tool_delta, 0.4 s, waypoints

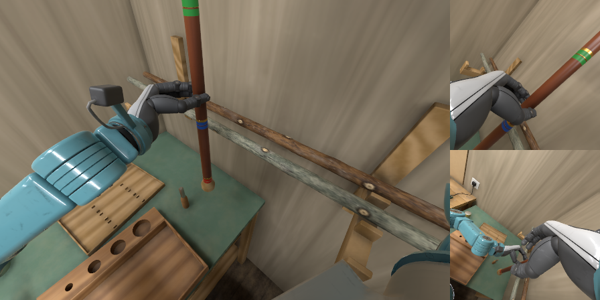R -66 -44 158, -1 100 1, -69 -1 73, 50, tips 15 15 124, 21 79 125, 4 79 126. L -52 165 330, 86 8 50, 50 0 -86, 16, tips 16 -27 124, 22 -57 125, 5 -58 125. Base. Head -22 44. Camera 635, 0 69 72, 100 0 0

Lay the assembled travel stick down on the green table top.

R499501519500500500500t500500500i500500500m500499500 L499498500500500500485t506461483i497525487m500516492 B500500500
